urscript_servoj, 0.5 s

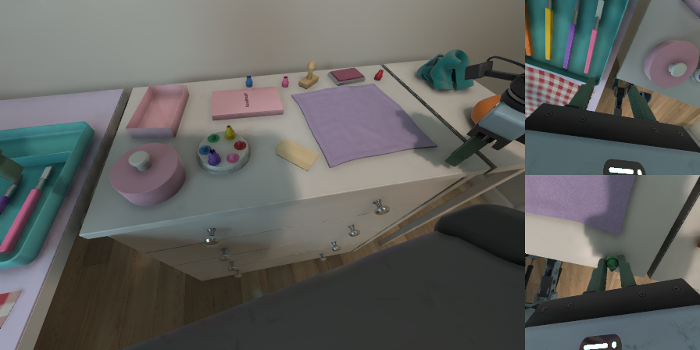R joints 128 100 -79 125 97 -100 6, 349 -480 842, 1 0 -100, 33 -94 1, 21. L joints 146 54 -81 113 -70 107 -117, 454 260 957, 1 0 -100, 0 -100 0, 60. Torso joints 251. Base. Head -18 55. Camera 229 -22 1140, 55 -18 -82, -31 -95 0
servoj([2.2288, 1.7395, -1.3788, 2.1821, 1.6857, -1.7424, 0.1134]) # right
rq_move(205) # right
servoj([2.5397, 0.9480, -1.4180, 1.9761, -1.2202, 1.8729, -2.0414]) # left
rq_move(116) # left
set_torso([0.251])
set_base([0.000, 0.000, 0.0000])
set_head([-0.3139, 0.9599])

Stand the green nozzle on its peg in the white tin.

servoj([2.2864, 1.6114, -1.2162, 2.1451, 1.8067, -1.9262, 0.2245]) # right
rq_move(212) # right
